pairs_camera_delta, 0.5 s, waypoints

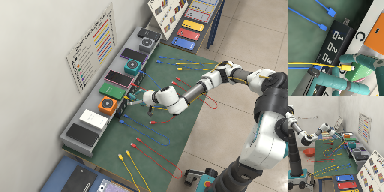R -68 33 1511, -63 12 77, -61 -69 -38, 43, tips 0 53 154, 13 7 199, -13 7 199. Base. Camera 1385, -1 -55 -83

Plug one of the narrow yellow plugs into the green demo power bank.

position x=-2 y=-17 z=+13 rotation rx=+10.8 ry=-31.3 rz=-2.0 grip=-1 thumb thumb_x=+0 thumb_y=+0 thumb_z=+0 index index_x=+0 index_y=+0 index_z=+0 middle middle_x=+0 middle_y=+0 middle_z=+0 | base forward=+0 left=+0 turn_left=+0.0
